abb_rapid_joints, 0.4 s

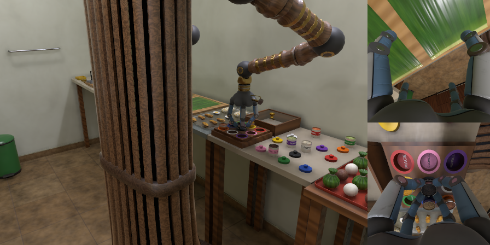R joints 22 68 -114 100 62 -72 -38, 533 25 68, 0 0 -100, -57 82 0, 36, tips 0 -27 178, 28 0 178, 0 29 178, -28 0 178. L joints 9 67 87 67 -67 -84 13, 617 736 164, 0 0 -100, 0 -100 0, 195, tips 0 110 179, 110 0 179, 0 -110 179, -110 0 179. Torso joints 527. Base. Camera -667 -751 581, 67 67 -34, 70 -71 -2
T_ROB_R: MoveAbsJ [22.4,67.6,-114.2,99.9,62.3,-72.1,-38.2], vmax, fine, tool0;
T_ROB_R: g_MoveTo 36.5;
T_ROB_R: Set_thumb [0.0,-27.1,178.0];
T_ROB_R: Set_index [27.9,0.0,178.4];
T_ROB_R: Set_middle [0.4,29.0,177.9];
T_ROB_R: Set_ring [-28.1,0.4,178.0];
T_ROB_L: MoveAbsJ [8.8,66.5,86.6,67.4,-66.9,-84.0,13.2], vmax, fine, tool0;
T_ROB_L: g_MoveTo 195.4;
T_ROB_L: Set_thumb [0.0,109.8,178.8];
T_ROB_L: Set_index [109.9,0.0,178.8];
T_ROB_L: Set_middle [0.0,-109.8,178.8];
T_ROB_L: Set_ring [-109.8,0.0,178.8];
Set_torso [526.9];
Set_base [0.0,0.0,0.0];

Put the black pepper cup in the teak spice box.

T_ROB_R: MoveAbsJ [22.3,67.1,-114.4,99.4,61.9,-71.7,-38.3], vmax, fine, tool0;
T_ROB_R: g_MoveTo 39.5;
T_ROB_R: Set_thumb [0.0,-29.3,178.2];
T_ROB_R: Set_index [30.0,0.0,178.4];
T_ROB_R: Set_middle [0.4,31.1,178.1];
T_ROB_R: Set_ring [-30.3,0.2,178.2];
T_ROB_L: MoveAbsJ [8.9,66.5,86.6,67.4,-66.9,-84.0,13.2], vmax, fine, tool0;
Set_base [-0.1,0.0,0.0];
